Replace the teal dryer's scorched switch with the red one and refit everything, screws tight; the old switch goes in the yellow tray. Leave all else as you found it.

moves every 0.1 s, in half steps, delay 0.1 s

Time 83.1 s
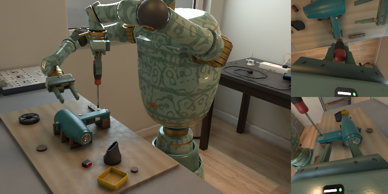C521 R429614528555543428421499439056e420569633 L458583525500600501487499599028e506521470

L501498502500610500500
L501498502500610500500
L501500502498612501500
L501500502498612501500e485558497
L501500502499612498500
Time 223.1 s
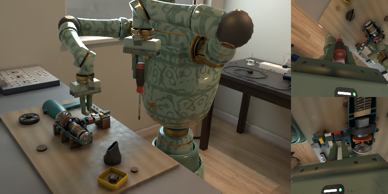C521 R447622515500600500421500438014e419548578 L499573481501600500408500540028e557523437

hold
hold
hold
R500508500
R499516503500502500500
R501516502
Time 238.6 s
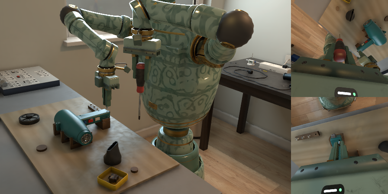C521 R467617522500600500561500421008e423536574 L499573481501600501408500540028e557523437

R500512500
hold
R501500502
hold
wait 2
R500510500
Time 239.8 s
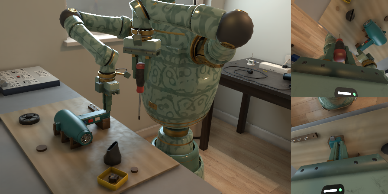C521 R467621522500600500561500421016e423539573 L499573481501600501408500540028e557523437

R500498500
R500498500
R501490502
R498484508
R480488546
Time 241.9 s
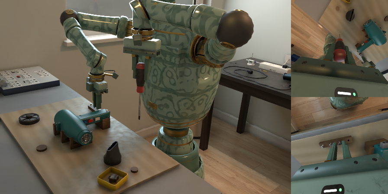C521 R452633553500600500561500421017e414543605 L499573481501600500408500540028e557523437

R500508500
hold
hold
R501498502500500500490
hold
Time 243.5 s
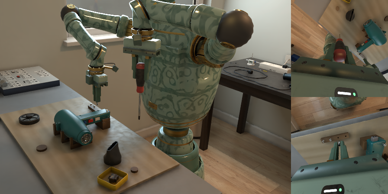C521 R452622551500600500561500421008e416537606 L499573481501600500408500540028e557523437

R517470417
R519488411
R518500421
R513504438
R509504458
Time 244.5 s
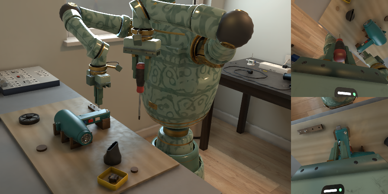C521 R458615523500600500561500421008e421534580 L499573481501600501408500540028e557523437

hold
R500508500502500503500
R500516500505500509500
R500516500
R501512502
R501506502
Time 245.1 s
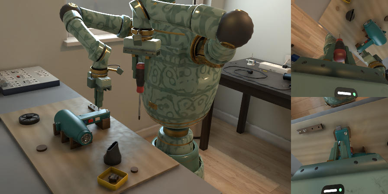C521 R458618523496600502561504421008e422534577 L500573481501600501408500540028e557523437

R501502502
hold
hold
hold
R500508500
R500516500
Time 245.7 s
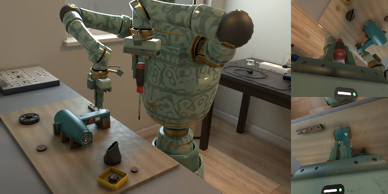C521 R458619524496600502561504421008e422535577 L499573481501600501408500540028e557523437

R501512502
R501504502500500500509
hold
hold
hold
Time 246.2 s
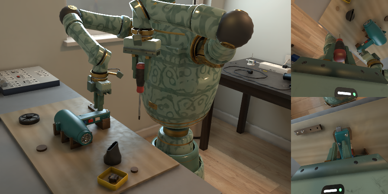C521 R458621524496600502561504421017e422537576 L499573481501600501408500540028e557523437

hold
R502490499
R499484507
R489486538499500498500
R481494573498500497500
R476504592498500497500
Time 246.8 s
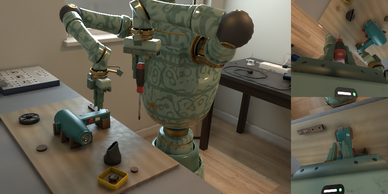C521 R457619527496600502561504421017e420535580 L500573481501600501408500540028e557523437

R475514594498500497500
R475526590498500497500
R476534584
R481538568
R486536549502500499500
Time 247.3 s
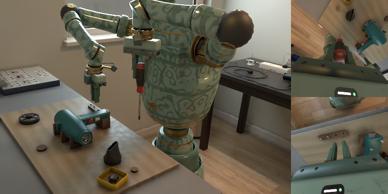C521 R450624551500600500561500421017e415538606 L499573481501600501408500540028e557523437

R491528533
R494518522500500500500
R497508511e499510514
Re500510504
hold
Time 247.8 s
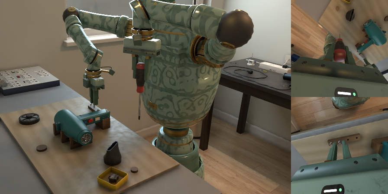C521 R448631559500600500561500421017e415542615 L499573482501600501408500540028e557523437

hold
hold
R501500502
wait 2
R500508500
R499516498
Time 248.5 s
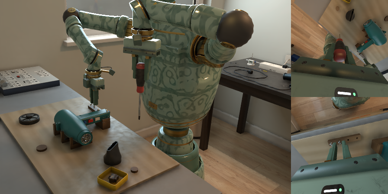C521 R448631559500600500561500421017e415543615 L499573481501600501408500540028e557523437

R500518500
R500514500
R500508500
hold
hold
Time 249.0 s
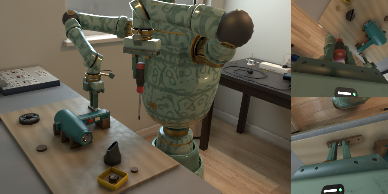C521 R447635559500600500561500421017e415545614 L499573481501600500408500540028e557523437

R501498502500500500490
hold
hold
hold
R500498500500500500497
R500492500500500500504
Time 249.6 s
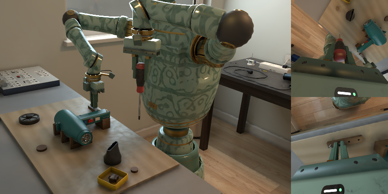C521 R448635559500600500561500421008e415545614 L499573481501600501408500540028e557523437

R500486500
R502478499
R501468497
R500442484
R498420464
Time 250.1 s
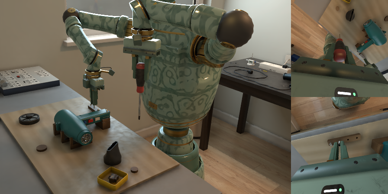C521 R447630559500600500561500421008e415542615 L499573481501600501408500540028e557523437

R494428437
R490450414
R489474398
R488488394
R487494392
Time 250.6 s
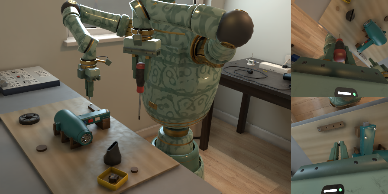C521 R445615540500600501561500421008e417533601 L499573481501600500408500540028e557523437

R488500397
R488504410
R490502430
R493502451
R497502470
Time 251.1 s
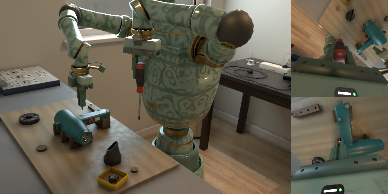C521 R442615515501600501561500421008e421535580 L499573481501600500408500540028e557523437

R498500485
hold
hold
hold
hold
R499510503502500503500
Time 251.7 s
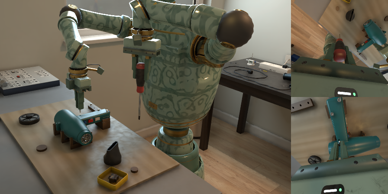C521 R441615511500600500561500421008e422536576 L499573481501600501408500540028e557523437

R497518504504500507500
R499518503
R500512500
R501506502
R501502502
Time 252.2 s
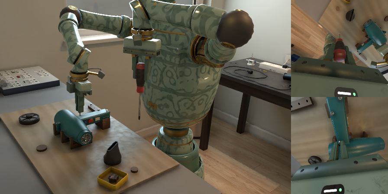C521 R441619511497600502561503421008e422537574 L499573481501600501408500540028e557523437

R501500502501500502500
hold
hold
R500508500
R500516500
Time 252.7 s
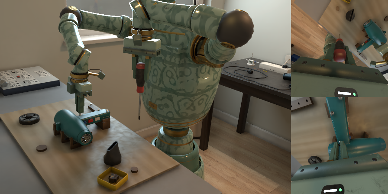C521 R441619511496600502561504421008e422537574 L499573481501600501408500540028e557523437

R501512502
R501504502500500500510
R500500500500500500509
hold
hold
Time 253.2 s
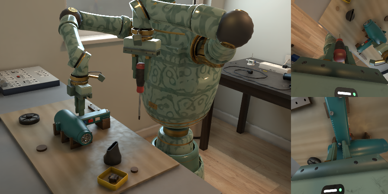C521 R441621511497600502561504421017e422539573 L499573481501600501408500540028e557523437

R503498501
R503490501
R502482508
R502486545499500498500
R502494584
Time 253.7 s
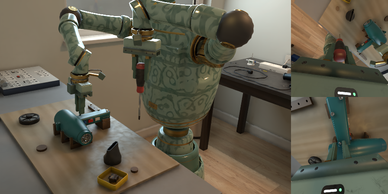C521 R442619513497600502561504421017e422537574 L499573481501600501408500540028e557523437

R501500603498500497500
R502506609498500497500
R504512608
R504518605499500498500
R503526606
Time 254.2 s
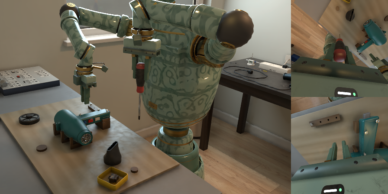C521 R442621540499600500561501421017e416536598 L499573481501600501408500540028e557523437

R501532600501500497500
R503536583
R503534563e504536560
R501524543e503534546
R502516529e503524530
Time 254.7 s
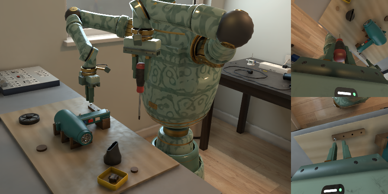C521 R443629562500600500561500421017e416542621 L499573481501600501408500540028e557523437

R501508513
hold
hold
hold
hold
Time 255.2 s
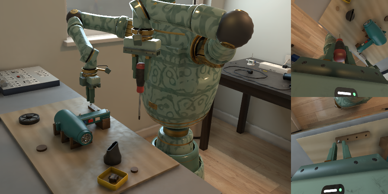C521 R443631565500600500561500421017e417545625 L499573481501600501408500540028e557523437

R498508501
R498516501
R498518501
R500516500
R500508500
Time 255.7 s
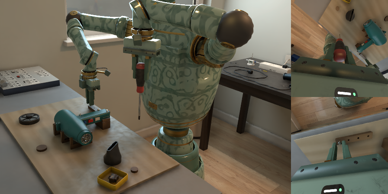C521 R442634565500600500561500421017e416547624 L499573481501600501408500540028e557523437

R500502500500500500490
hold
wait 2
R501498502500500500497
R501492502500500500504
R501486502
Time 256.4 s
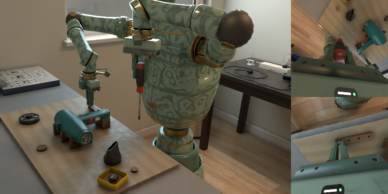C521 R442635565500600500561500421008e416547624 L499573481501600501408500540028e557523437

R502478499
R501466497
R496436484
R492410465
R486414439
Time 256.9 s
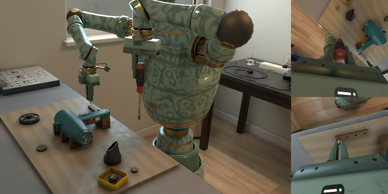C521 R442626563500600500561500421008e417543625 L499573482501600500408500540028e557523437

R480434415
R475454399
R473470391
R472484389
R472492389
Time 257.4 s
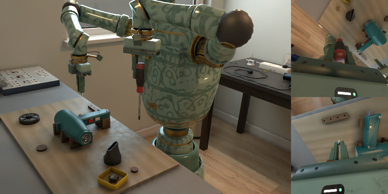C521 R436610540500600501561501421008e416534606 L499573481501600500408500540028e557523437

R471498388
R471502388
R470504386
R473508391
R477514407
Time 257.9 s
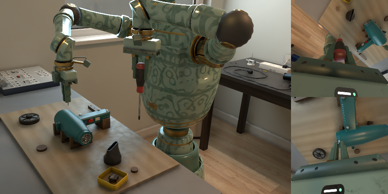C521 R428609510501600501561500421008e421536579 L499573481501600500408500540028e557523437

R481518430
R485522458
R493522479
R496514493
R499504498498500501500
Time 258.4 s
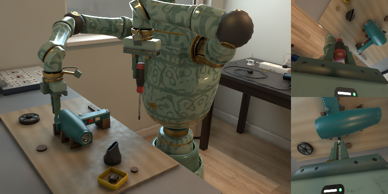C521 R424614493500600501561500421008e427542563 L499573481501600500408500540028e557523437

hold
hold
R499500503
hold
hold
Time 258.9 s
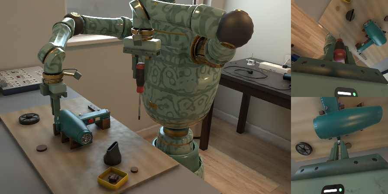C521 R423615493500600500561500421008e427542563 L499573481501600501408500540028e557523437

hold
R501508502501500506500
R499516503502500508500
R499516503501500506500
R500512500501500502500
R500506500
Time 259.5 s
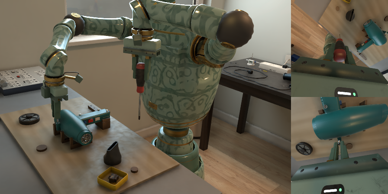C521 R423618493496600501561503421008e427543563 L499573481501600501408500540028e557523437

R501502502
hold
hold
hold
R500508500
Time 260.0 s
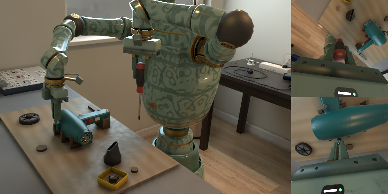C521 R423619494496600501561503421008e428544563 L499573481501600501408500540028e557523437

R500516500
R500512500
R501504502500500500510
R501500502500500500509
hold
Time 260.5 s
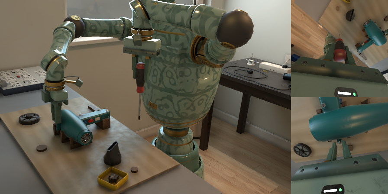C521 R423621494496600501561503421018e428545562 L499573481501600501408500540028e557523437

hold
R500496500
R503490501
R502478503499504498500
R500458521501522486500
R498442540504544470500
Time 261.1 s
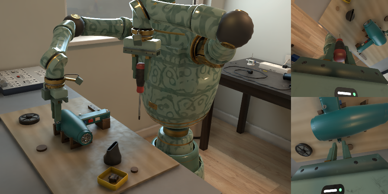C521 R423618494498600501559502419017e427544563 L499573481501600501408500540028e557523437

R496452555505560456500
R498474561505570449500 L498498505500498500500
R499488563504574445500 L484500521500490500500
R500492562501574444539 L466502542500482500500
R507498561495572443500 L451502567498470501500
